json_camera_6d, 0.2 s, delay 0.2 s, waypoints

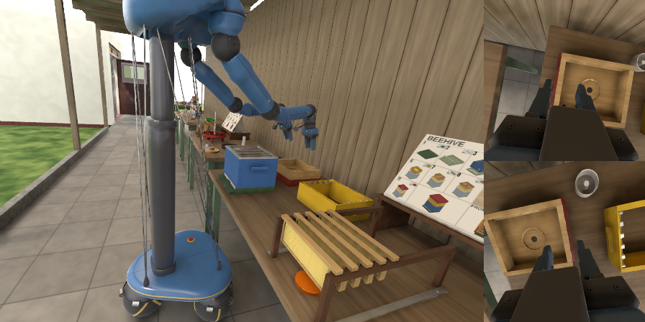R 419 -84 1371, 14 92 37, 35 30 -89, 44. L 335 -163 1593, 36 83 42, 35 30 -89, 44. Base. Camera 1227, 9 -95 -29
{"right": {"position": [0.419, -0.084, 1.371], "rotation": [0.928, -0.251, 0.276, 0.346, 0.301, -0.889], "gripper": 0.044}, "left": {"position": [0.335, -0.163, 1.593], "rotation": [0.868, -0.463, 0.180, 0.346, 0.302, -0.888], "gripper": 0.044}, "base": [0.000, 0.000, 0.000]}

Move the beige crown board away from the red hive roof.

{"right": {"position": [0.416, -0.049, 1.381], "rotation": [0.925, -0.253, 0.282, 0.352, 0.298, -0.887], "gripper": 0.044}, "left": {"position": [0.332, -0.127, 1.603], "rotation": [0.866, -0.466, 0.183, 0.351, 0.304, -0.886], "gripper": 0.044}, "base": [0.000, 0.000, 0.000]}
